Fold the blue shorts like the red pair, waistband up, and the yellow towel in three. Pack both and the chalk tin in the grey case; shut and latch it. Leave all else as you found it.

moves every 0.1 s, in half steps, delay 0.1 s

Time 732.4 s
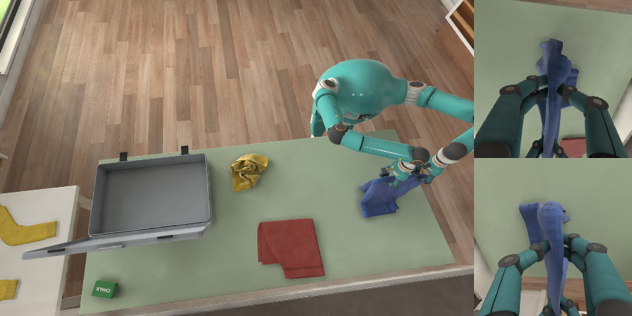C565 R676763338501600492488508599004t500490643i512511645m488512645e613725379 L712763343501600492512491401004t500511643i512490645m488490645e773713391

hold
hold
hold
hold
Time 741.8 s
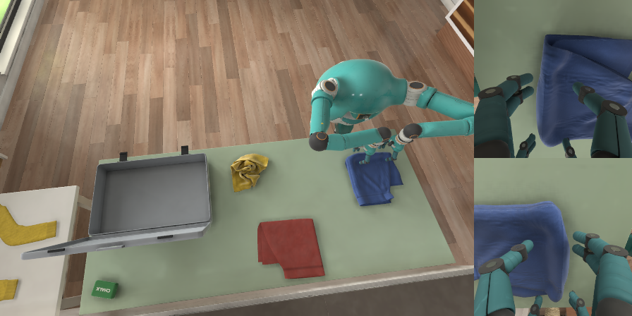C565 R669795387500600500488500599062t500460646i512539647m488539647e596741379 L706795391500600500513500401062t500540646i512461647m488461647e779719392

R495436491500506500500 L506436489500508500500
R492436485500510500500 L509436484503512500500
R488438481500514500500 L513440478501514499500
R487440474500516500500 L516442470500514500500
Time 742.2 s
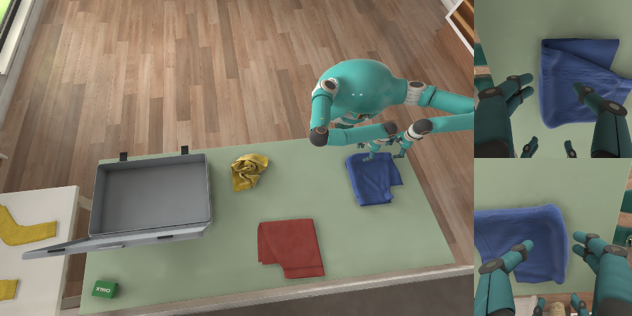C565 R668781384501600500494500600062t500460646i512539647m488539647e594733380 L708781388500600501506501400062t500540646i512461647m488461647e782715397

R486446469500516500500 L519446464500514500500e512486519
R486450467500514500500 L522450462500514500500
R487454464500514500500 L522454459500514500500
R487460464500514500500 L522460459500512500500
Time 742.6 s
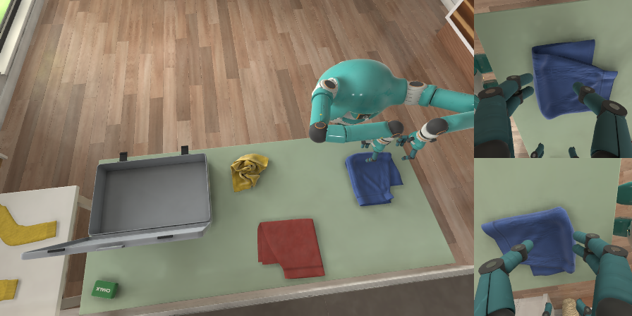C565 R665769378501600500505500600062t500460646i512539647m488539647e592727382 L712769380500600500495500400062t500540646i512461647m488461647e784712401

R486468467500510500500 L522468462499510499500
R489474472500508500500 L517476468499510499500
R491482478500506503500e498488504 L513482475
R495492488e503488503 L506490486501504499500
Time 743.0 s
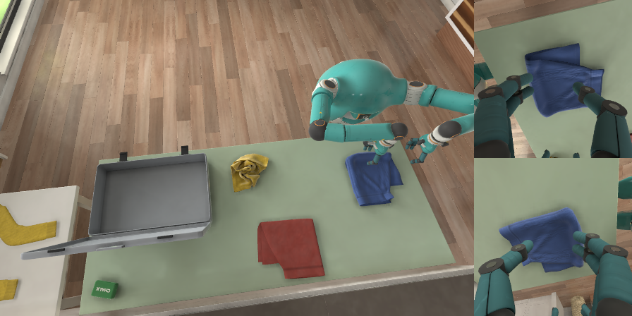C565 R662762371501600500513500599062t500460646i512539647m488539647e591724383 L717763373500600500487500401062t500540646i512461647m488461647e785712402

hold
R500500500 L500502500500500500500
hold
hold
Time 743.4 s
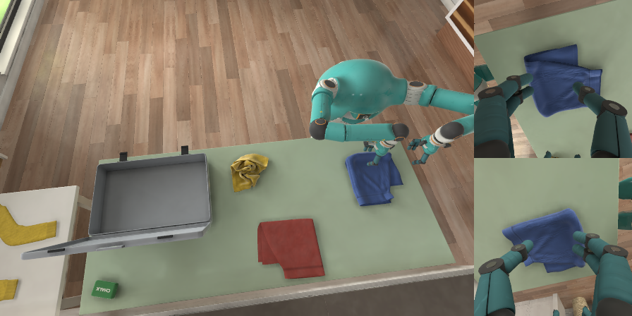C565 R662762370500600500514500599062t500460646i512539647m488539647e592723384 L717762372500600501486501401062t500540646i512461647m488461647e785712402

L500500500 B500499500
B500497500
B500495501
B500492501
B500490502
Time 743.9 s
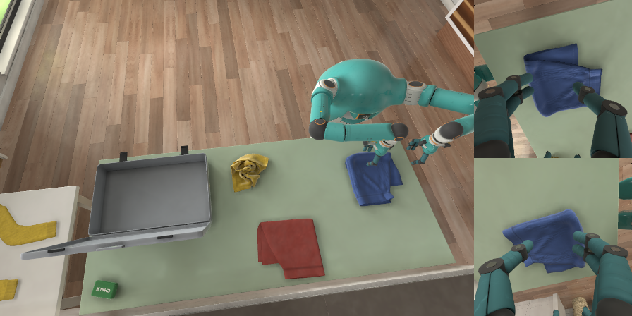C565 R661762370500600500513500599062t500460646i512539647m488539647e590723384 L716762372500600501486501401062t500540646i512461647m488461647e784712402

B500488502
B500486502
B500484502
B501482503
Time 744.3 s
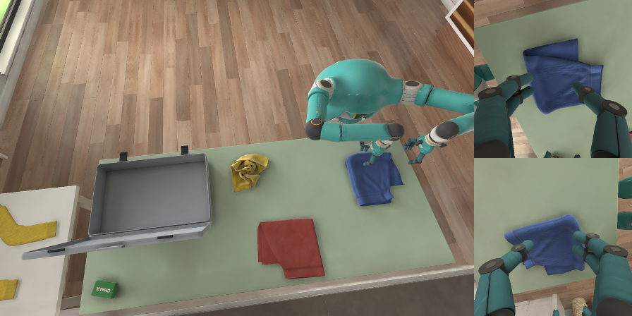C565 R656762370500600500513500599062t500460646i512539647m488539647e586723383 L712762372500600501486501401062t500540646i512461647m488461647e779712403

B501480503
B500478503
B500476503
B500474504
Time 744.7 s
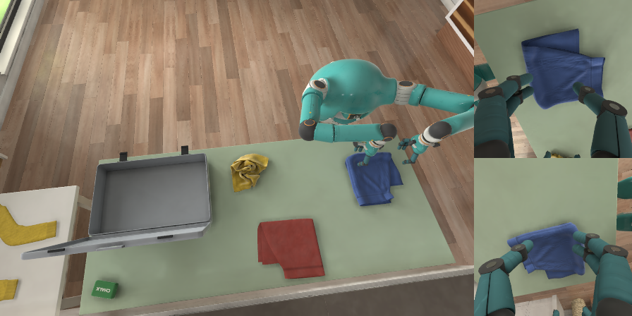C565 R649762370500600500512500599062t500460646i512539647m488539647e578723383 L704762372500600501487501401062t500540646i512461647m488461647e771712404

B500472504
B501471504
B501470504
B500469505
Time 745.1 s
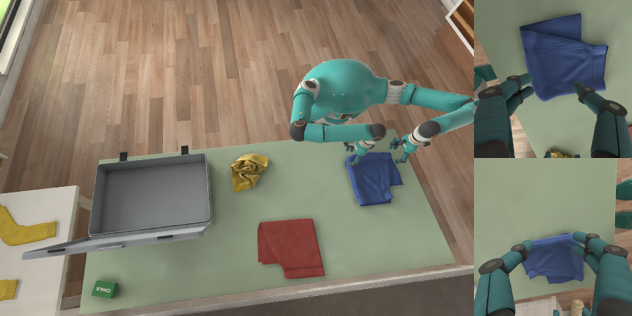C565 R638762370500600500511500599062t500460646i512539647m488539647e567723382 L693762373500600501488501401062t500540646i512461647m488461647e760712405

B500467505
B501466505
B501465505
B500464505
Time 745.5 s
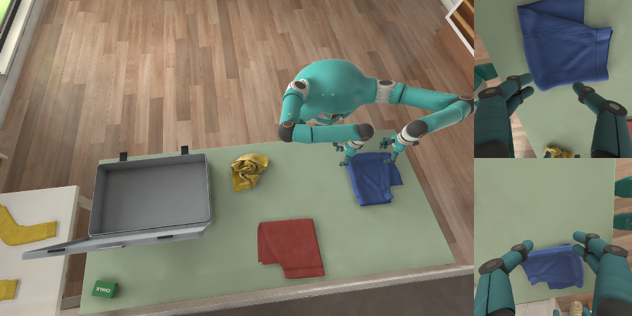C565 R625762370500600500509500600062t500460646i512539647m488539647e554723380 L680762374500600500490500401062t500540646i512461647m488461647e747712406

B500462505
B501462506
B501461506
B501461506
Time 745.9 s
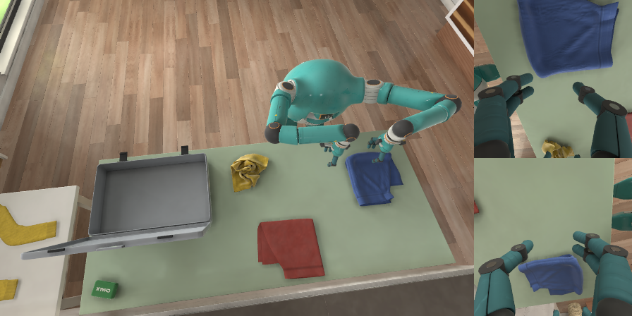C565 R610762369500600500508500600062t500460646i512539647m488539647e539723379 L666762374500600500492500400062t500540646i512461647m488461647e732712408

B500461505
B500460505
B501460506
B501460506
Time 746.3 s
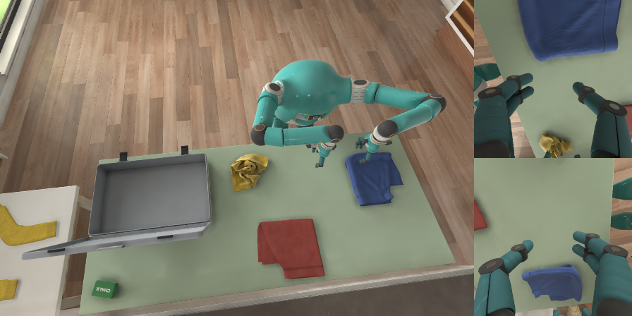C565 R595762368500600500506500600062t500460646i512539647m488539647e524723377 L650762374500600501493501400062t500540646i512461647m488461647e715712409

B501460506
B501460506
B500461506
B500461506
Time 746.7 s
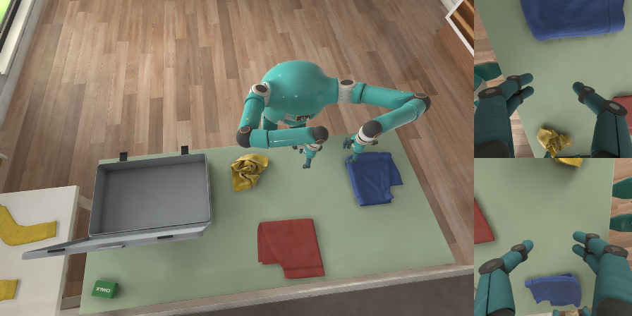C565 R579762367500600500504500600062t500460646i512539647m488539647e508723374 L634762374500600501495501400062t500540646i512461647m488461647e699712410

B501462505
B501462505
B500463505
B500464506
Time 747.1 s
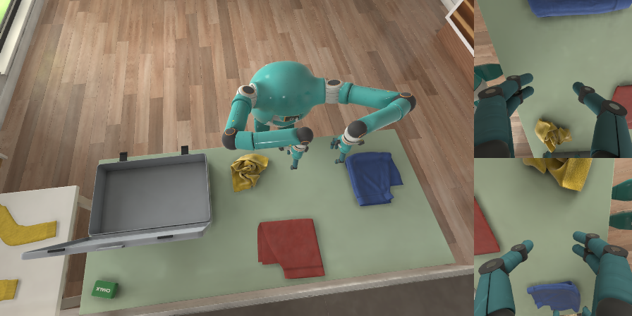C565 R564762365500600500503500600062t500460646i512539647m488539647e493723371 L619762373500600501497501400062t500540646i512461647m488461647e683712410

B501465505
B501466505
B501467505
B500469505
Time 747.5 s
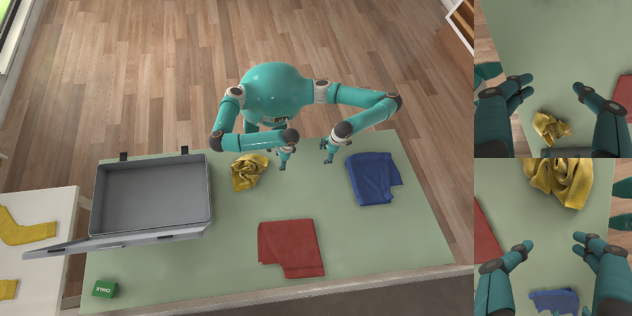C565 R551762364500600500501500600062t500460646i512539647m488539647e479723369 L605762372500600501498501400062t500540646i512461647m488461647e669712411

B500471504
B500472504
B501473504
B501475503
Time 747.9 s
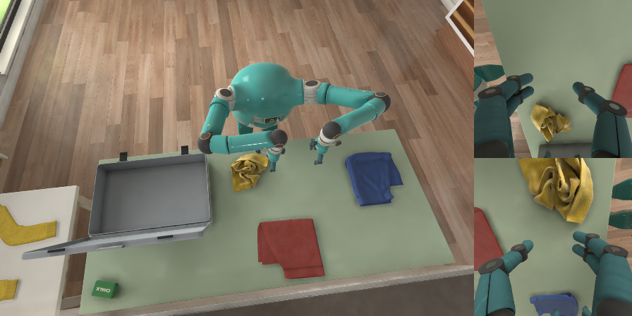C565 R539762362500600500500500600062t500460646i512539647m488539647e467723366 L594762372500600501500501400062t500540646i512461647m488461647e657712411

B500478503
B500479503
B500481503
B500483503
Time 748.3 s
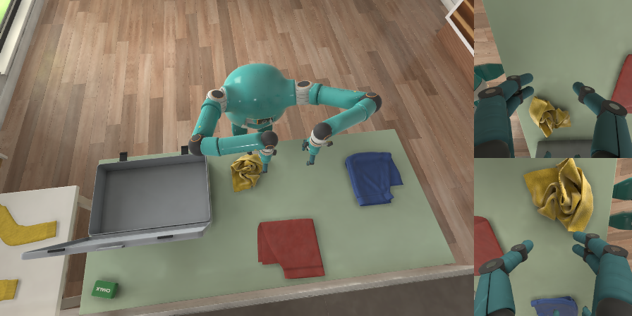C565 R530762361500600500499500600062t500460646i512539647m488539647e458723364 L584762371500600501501501400062t500540646i512461647m488461647e647712411

B500485502
B500487502
B500489501
B500491501
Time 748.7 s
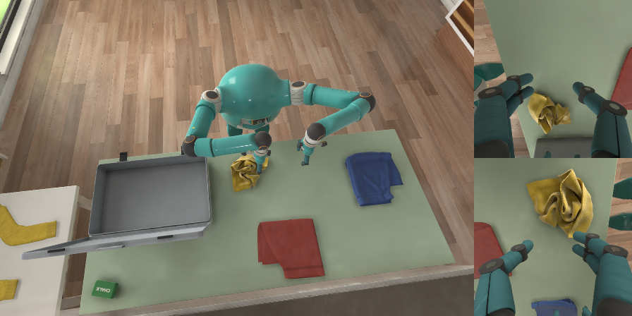C565 R524762360500600500498500600062t500460646i512539647m488539647e452723363 L578762371500600501501501400062t500540646i512461647m488461647e641712411

B500493501
B500495501
hold
hold
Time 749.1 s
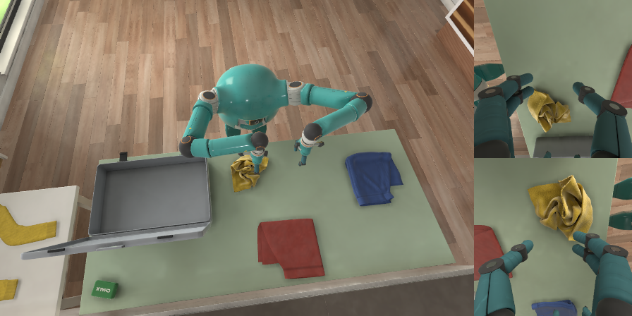C565 R521762360500600500498500600062t500460646i512539647m488539647e449723362 L575762370500600501502501400062t500540646i512461647m488461647e638712411

hold
R497500500 L493500501501494501500t500499500
R494500500t500501500i500499500m500499500e491490505 L481500503501488501500i500501500m500501500
R489500499500498500500e484490506 L473502505504482502500
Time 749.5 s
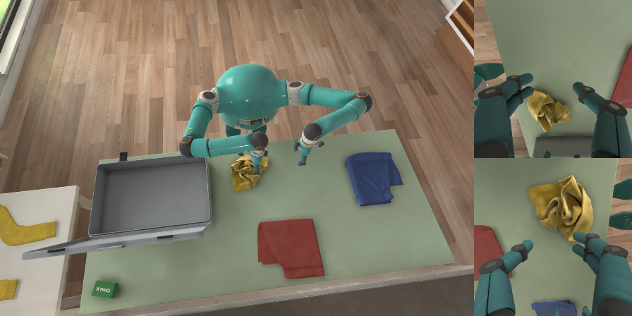C565 R521762360500600500497500600062t500460646i512539647m488539647e449723362 L575762370500600501504501400062t500540646i512461647m488461647e637712411

R486500499 L467504508505478503500
R484502501500498500500t500504499i500497499m500497499 L464508508505474503500t500496499i500503499m500503499
R480504502500496500500t500501500i500499500m500499500 L463512509507472505500t500498500i500502500m500502500
R477504502t500504500i500497500m500497500 L461514508505470506500t500496500i500503500m500503500
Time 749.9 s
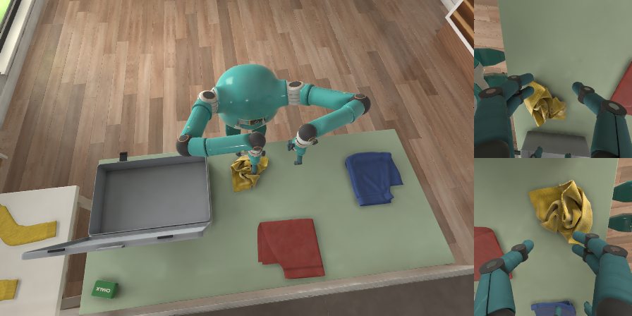C565 R518762360500600500496500600060t500461646i512538647m488538647e446721363 L568763372498600504520505402060t500539646i512462647m488462647e634711407

R477504502500498500500t500501500i500499500m500499500 L464518508505470506500t500499500i500500501m500500501
R474506501500498500500t500501500 L467520508507472505500i500501500m500501500
R473506503500496500500 L468522507507472505500t500499500
R473508503 L468526507507470505500i500502500
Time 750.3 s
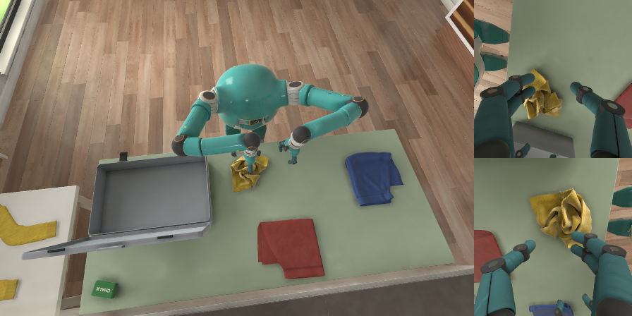C565 R513763360500600500494500600055t500464645i512536646m488536646e441723364 L560767374493599508541510409055t500536646i512464647m488464647e631711404

R473508503500498500500t500501500i500499500m500499500 L471528507507470505500i500501500
R470508503500498500500t500501500 L474530507507470505500t500496500i500503500m500503500e492502491
R469508504 L474530507505470506500t500499500i500502500m500502500e495502494
R469510504501496501500m500499500 L476532506505472506500t500496500i500503500m500503500e498504494
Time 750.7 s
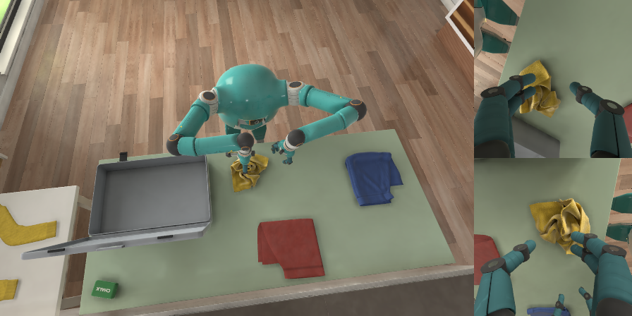C565 R507765361500600499492501600054t500464645i512535646m488536646e434724366 L553773376487599511560517422053t500535646i512465647m488465647e629712401

R469512504 L478536506507472505500t500499500i500501500m500501500
R469512504500498500500t500504500i500497500m500497500 L480536507507470505500t500500499i500501500m500501500
R466514504500498500500t500501500i500498500m500498500 L480536507507470505500t500499500
R466514504500496500500t500504500i500497500m500497500 L483536507505472503500t500499500i500501500m500502500
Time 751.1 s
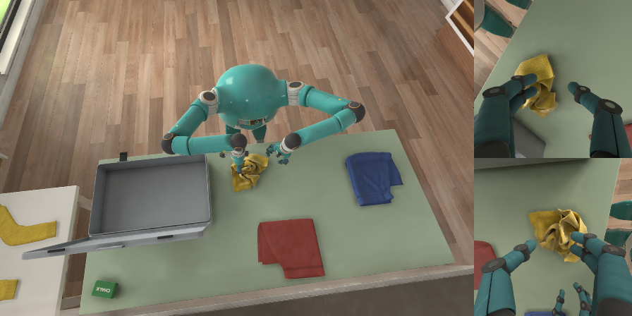C565 R500767362500600500490500599053t500465645i512535646m488535646e428726368 L548780377481597513575523438048t500532645i512467647m488467647e628713399

R466516504t500499500i500499500m500499500e466502519 L486540505504472504500t500500501
R463520504 L486546505504478504500i500501500
R460526506m500501500 L487552506503488503500t500501500
R461532505 L488552505501494501500
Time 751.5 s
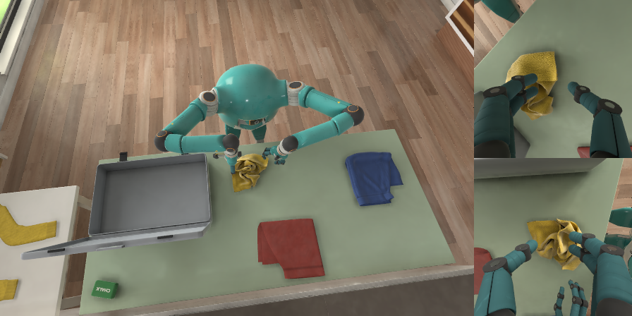C565 R492771362500600500488500599049t500466645i512533646m488533647e420727373 L544789378476596512585527455047t500532646i512468647m488468647e627716397

R464534505 L493550504500498500500
R473528505 L496542501
R480520504 L496532501
R490512501500498500500 L499518501
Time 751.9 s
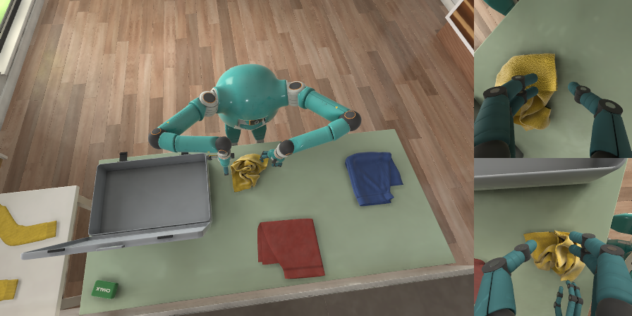C565 R484778364500600500488500599050t500466645i512533646m488533646e412730377 L542800379475596512586528458047t500533646i512468647m488469647e625721393

hold
R500500500
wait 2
L500502500
L499506499
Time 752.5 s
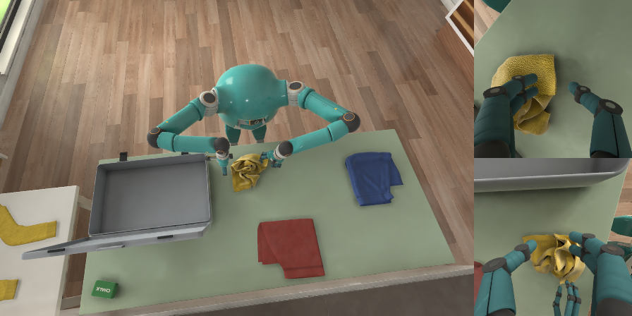C565 R483779364500600500487500599051t500466645i512533646m488533646e411731378 L542802379475596512586528457047t500533646i512468647m488469647e625722392

L497508500
L499508501
L499508501e492496497
L497508500t500497500i500503500m500503500
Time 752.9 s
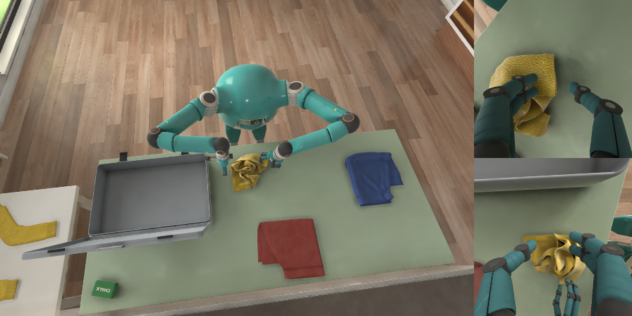C565 R483779364500600500487500599051t500466645i512533646m488533646e411731378 L542804379475596512586528458047t500533646i512468647m488469647e625723392

L496504501t500495499i500504499m500504499
L497502503t500497500i500504500m500503500
L496500501501500501500t500495499i500504499m500504499
L494500502t500489497i500509498m500509498
